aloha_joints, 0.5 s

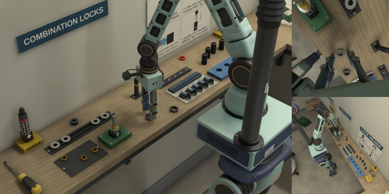R joints -8 28 11 132 -14 22 -40, 366 104 39, -1 -1 -100, 94 -34 0, 48. Torso joints 418. Base. Camera -614 1102 1154, 56 -57 -60, -71 -71 0
[-0.139, 0.491, 0.184, 2.298, -0.251, 0.377, -0.693, 0.35, 0.418, 0.000, 0.000, 0.000]

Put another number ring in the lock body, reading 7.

[-0.159, 0.536, 0.160, 2.296, -0.269, 0.332, -0.676, 0.35, 0.418, 0.000, 0.000, 0.000]
